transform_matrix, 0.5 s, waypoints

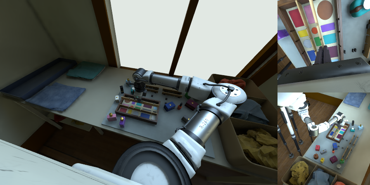R 642 121 89, -1 0 -100, 100 -1 -1, 3. Base. Camera 247 21 622, 65 18 -74, 26 -97 0
matrix: 0.014 1.000 -0.006 0.642 1.000 -0.014 0.003 0.121 0.003 -0.006 -1.000 0.089; gripper: 0.003
base: 0.000 0.000 0.000

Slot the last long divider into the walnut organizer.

matrix: 0.016 1.000 -0.011 0.637 1.000 -0.016 -0.012 0.122 -0.012 -0.010 -1.000 0.084; gripper: 0.000
